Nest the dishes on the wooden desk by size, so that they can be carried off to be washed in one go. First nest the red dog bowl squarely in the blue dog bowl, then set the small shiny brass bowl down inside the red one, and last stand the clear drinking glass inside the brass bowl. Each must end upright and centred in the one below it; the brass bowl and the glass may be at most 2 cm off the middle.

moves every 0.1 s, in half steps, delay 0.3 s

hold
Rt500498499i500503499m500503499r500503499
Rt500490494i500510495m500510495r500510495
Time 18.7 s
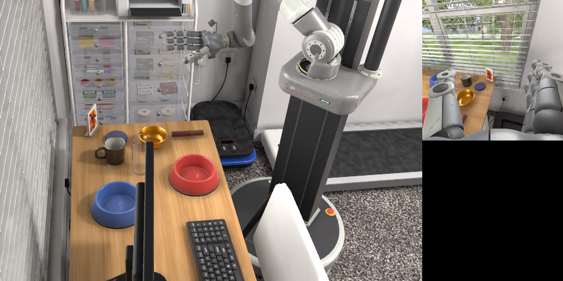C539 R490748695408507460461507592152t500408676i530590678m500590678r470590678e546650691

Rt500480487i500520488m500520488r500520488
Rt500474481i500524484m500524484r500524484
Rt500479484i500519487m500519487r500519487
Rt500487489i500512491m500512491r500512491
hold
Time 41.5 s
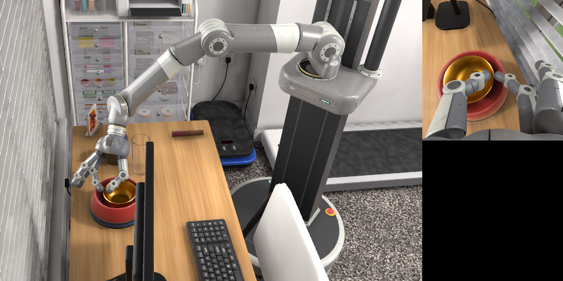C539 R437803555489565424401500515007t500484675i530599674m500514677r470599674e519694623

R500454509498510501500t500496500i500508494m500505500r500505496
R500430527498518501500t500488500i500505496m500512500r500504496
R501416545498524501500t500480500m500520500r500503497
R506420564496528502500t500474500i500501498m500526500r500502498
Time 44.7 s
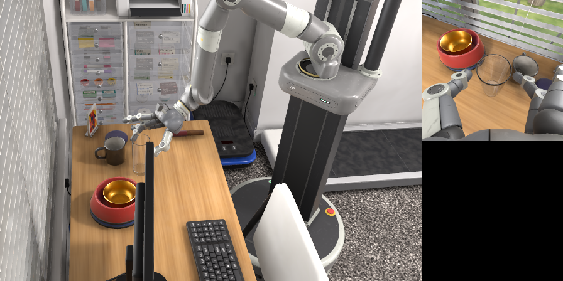C539 R464795602432557454444500583090t500443676i530625657m500555678r470625657e527658634

R500500500t500504500m500496500
Rt500512500m500488500
hold
Rt500511500m500488500
Rt500512500m500488500
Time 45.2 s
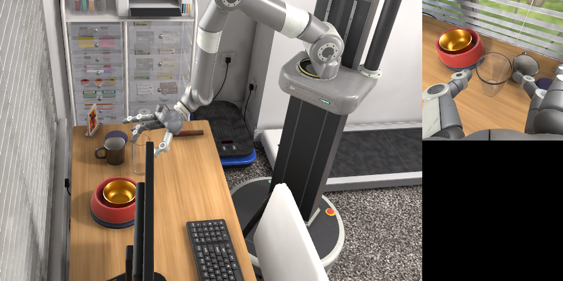C539 R464796602432557455445500583089t500443676i530625657m500555678r470625657e527659634

Rt500512500m500488500
Rt500500499m500499500
Rt500508498i500496503m500485496r500498502
Rt500518495i500493506m500469490r500494505
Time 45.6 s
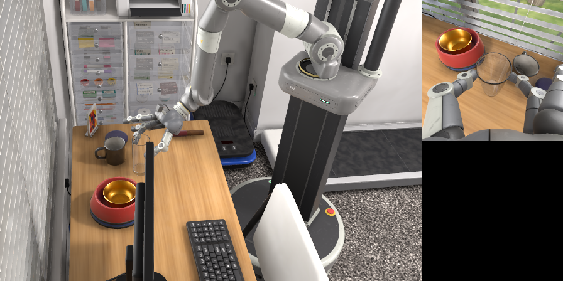C539 R464796602432557455445500583060t500457676i530625657m500540678r470625657e527659634

Rt500527493i500493506m500459485r500491508
Rt500526493i500492506m500461486r500491507
Rt500528492i500492506m500459485r500492506
Ri500492506r500492506
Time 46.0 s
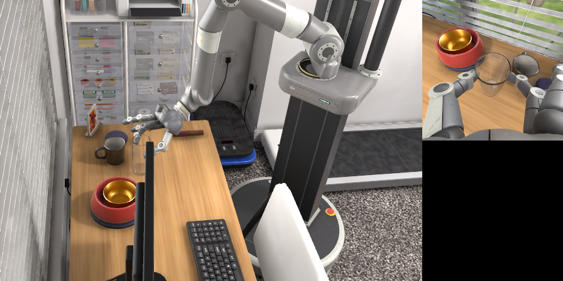C539 R463796602432557455445500583057t500458676i530620660m500538678r470621660e527659634

Ri500492505r500492505
Ri500492505r500492505
R500496500i500492505
R499480498i500492505r500493504
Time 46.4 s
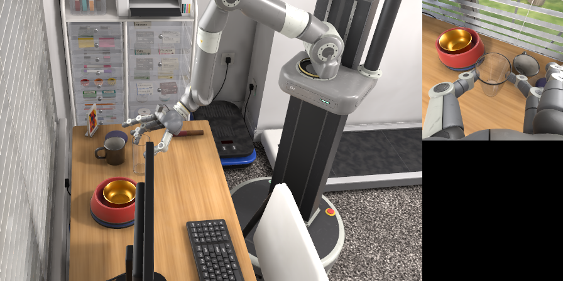C539 R464796602432557455445500583056t500459675i530612667m500538678r470612667e527659634

R498458492500498500500i500492504r500494503
R493436474500494500500
R488420455500492500500i500496502r500496502e539438493
R483420437500490500500i500496502r500496502e542442489
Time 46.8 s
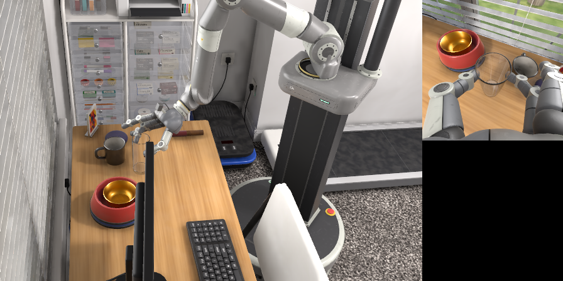C539 R463794602432557455445500583056t500459675i530603672m500538678r470605672e527657634

R481428424500490500500e536454483
R479436416500490500500e530466480
R475444409500488500500i500499500r500498501e523476479
R474456407500488500500e513490477
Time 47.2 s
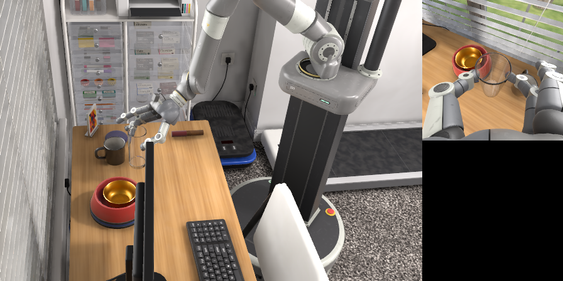C539 R461777590435558450439500579056t500459675i530596676m500538678r470598675e535645633

R472464404500490500500e505500475
R473488406500492500500e492518468
R479512412499492503500e481534465
R486532442499494503500e476540472
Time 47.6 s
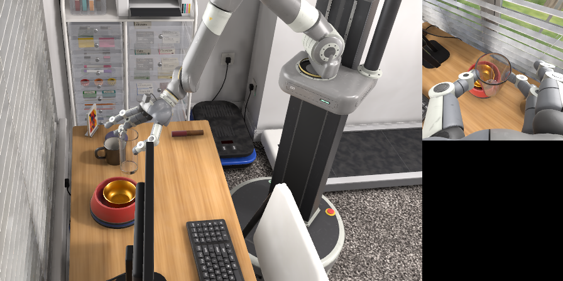C539 R455766570440558445433500574056t500459675i530594676m500538678r470596676e540640628

R493540474500496500500e477538483
R498528496
hold
hold
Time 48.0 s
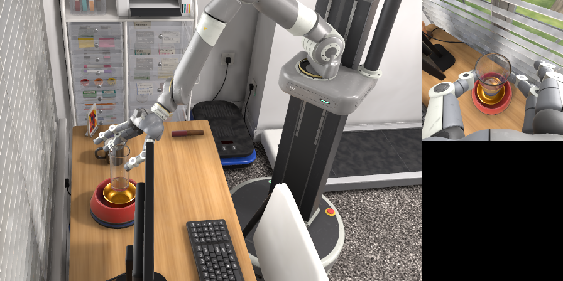C539 R451770554442558442429500570056t500459675i530594676m500538678r470596676e537646621

hold
R501514502
R501532502
R501546502
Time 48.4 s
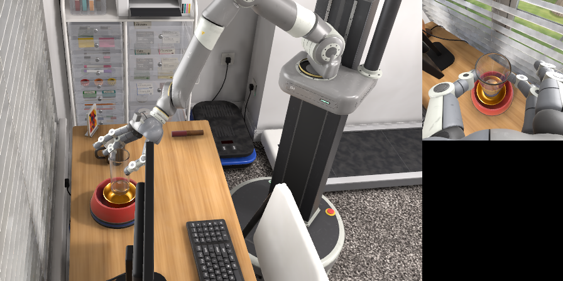C539 R451772553443558442429500570056t500459675i530594676m500538678r470596676e536648620

R499546503498500501500
R501540502
R502530499
R502520499e491516500
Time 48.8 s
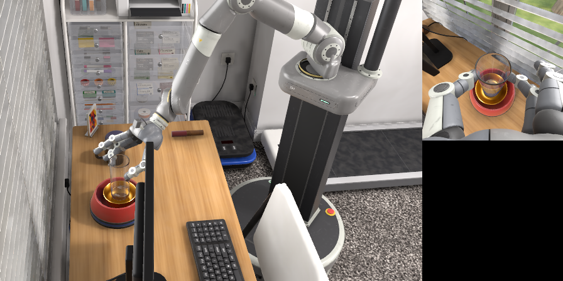C539 R451780554443558442429500570056t500459675i530594676m500538678r470596676e533653618

R501512502
R499504503
hold
hold
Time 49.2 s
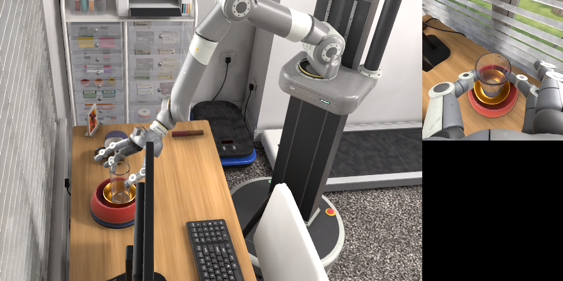C539 R451787554443557441429500570056t500459675i530594676m500538678r470596676e530659617

Rt500514497m500478495
Rt500501500m500499500
Rt500498500m500501500
Rt500497500m500502500
R500502500t500496500m500503500
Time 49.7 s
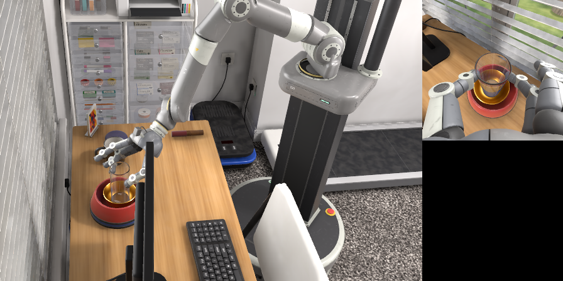C539 R451787554442557441429500570056t500459675i530594676m500539678r470596676e530659617

Rt500492500i500509496m500508500r500508496
Rt500492500i500517491m500508500r500517490
Rt500495500i500517491m500506500
Ri500516489m500502500r500516489
Ri500515489r500514489
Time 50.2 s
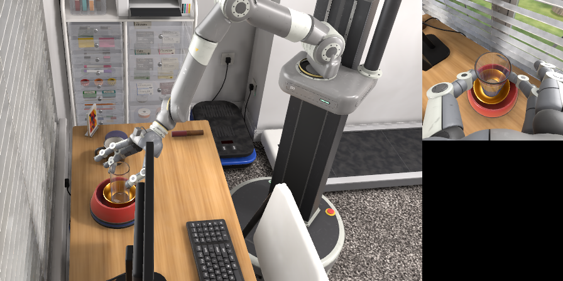C539 R451787554443557441429500570065t500454675i530596676m500543678r470597676e530660617

R504496503t500492500i500512491m500508500r500512491
R512488510t500483500i500508493m500516500
R522476520m500516500r500504497
R530464532t500488500i500502498m500511500
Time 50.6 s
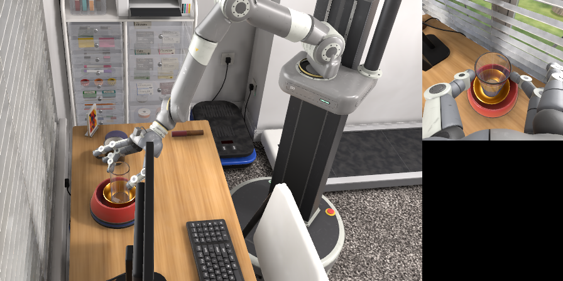C539 R451787554443557441429500570075t500450675i530614666m500548678r470614665e530659617

R539452540i500503497
R546440548i500503497e535434536
R548434549i500505496e542430541
R550432548i500503497e547430539
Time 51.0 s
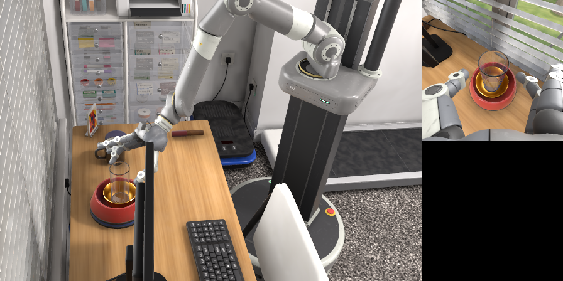C539 R455782558442557441429500570105t500435676i530620661m500564678r470625657e533653619

R544440540e545440535
R532454531i500505496
R518474518i500505496
R505490506
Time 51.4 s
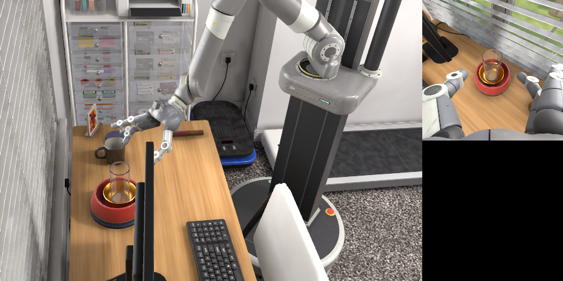C539 R464770568442557442429500570109t500433676i530620661m500565678r470625657e542638626

hold
R500500500
hold
hold
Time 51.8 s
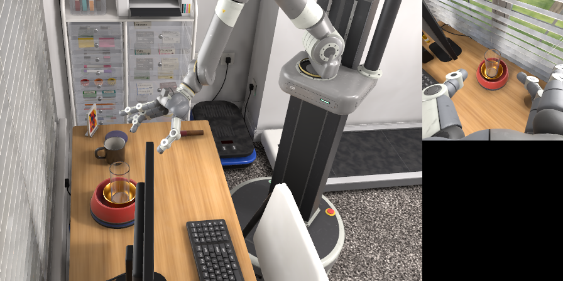C539 R470761573442557441429500570109t500433676i530623658m500565678r470625657e548632630

hold
hold
hold
hold
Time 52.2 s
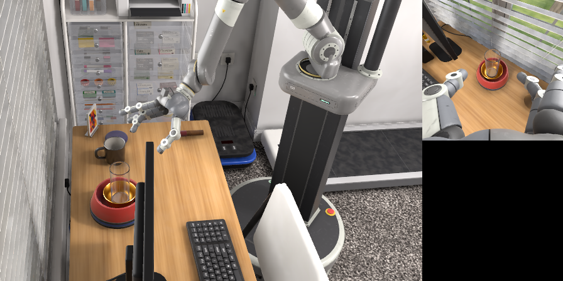C539 R470761573443557441429500570109t500433676i530625657m500565678r470625657e547632630

hold
hold
hold
hold
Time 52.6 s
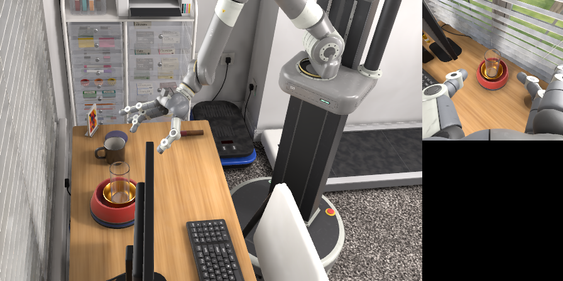C539 R470761573443557441429500570109t500433676i530625657m500565678r470625657e547632630

hold
hold
hold
hold
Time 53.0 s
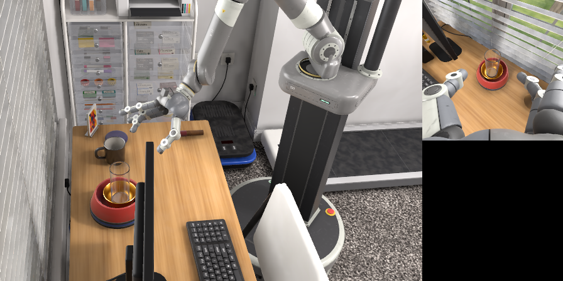C539 R470761573443557441429500570109t500433676i530625657m500565678r470625657e547632630

done
